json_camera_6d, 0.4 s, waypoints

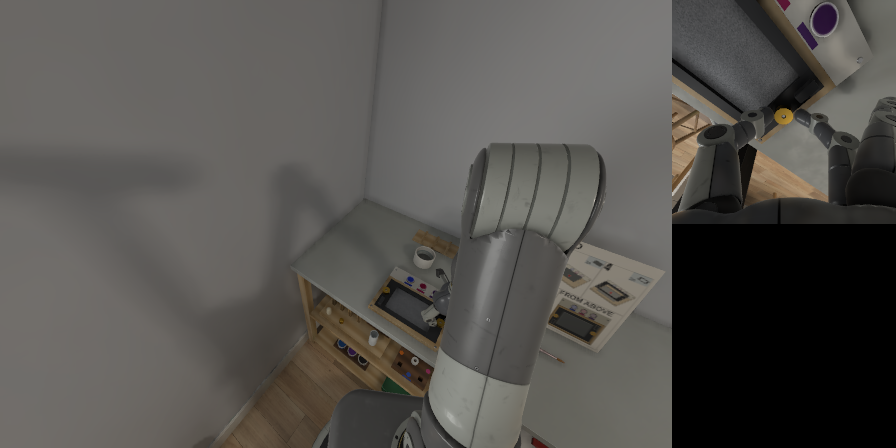R 343 313 777, 2 73 68, 99 -10 7, 28, tips 0 -26 176, 30 121 160, 0 25 179, -30 123 158. Base. Camera 808, 0 -73 -68
{"arm": {"position": [0.343, 0.313, 0.777], "rotation": [-0.117, -0.678, 0.726, 0.993, -0.096, 0.070], "gripper": 0.028, "thumb": [0.000, -0.026, 0.176], "index": [0.030, 0.121, 0.160], "middle": [0.000, 0.025, 0.179], "ring": [-0.030, 0.123, 0.158]}, "base": [0.000, 0.000, 0.000]}

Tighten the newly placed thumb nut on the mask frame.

{"arm": {"position": [0.341, 0.313, 0.777], "rotation": [-0.109, -0.679, 0.726, 0.994, -0.090, 0.064], "gripper": 0.008, "thumb": [0.000, -0.022, 0.176], "index": [0.030, 0.125, 0.157], "middle": [0.000, 0.019, 0.178], "ring": [-0.030, 0.124, 0.157]}, "base": [0.000, 0.000, 0.000]}
